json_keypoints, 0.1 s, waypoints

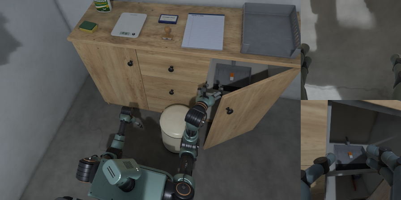R 599 -297 724, 94 -28 -20, -22 -94 26, 50, tips 0 -34 145, 12 33 147, -12 33 146. L 543 238 134, 0 0 -100, 0 -100 0, 126, tips 0 75 145, 12 -74 147, -12 -74 147. Camera -44 -228 1568, 50 23 -84, 26 -96 -10
{"right": {"points": [486.5, -263.9, 748.0, 607.1, -264.7, 715.0, 591.5, -330.1, 733.4], "thumb": [0.0, -33.9, 145.2], "index": [11.5, 32.7, 146.6], "middle": [-11.5, 33.1, 146.2]}, "left": {"points": [543.7, 237.6, 253.9, 543.6, 164.6, 133.8, 543.4, 310.7, 134.0], "thumb": [0.0, 75.2, 145.4], "index": [11.5, -74.1, 146.5], "middle": [-11.5, -74.1, 146.5]}}

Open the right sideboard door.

{"right": {"points": [471.4, -274.0, 745.3, 591.8, -273.8, 711.8, 576.8, -339.6, 730.2], "thumb": [0.0, -34.4, 145.2], "index": [11.5, 32.8, 146.5]}, "left": {"points": [543.5, 237.9, 254.8, 543.4, 164.9, 134.7, 543.2, 311.0, 134.9]}}
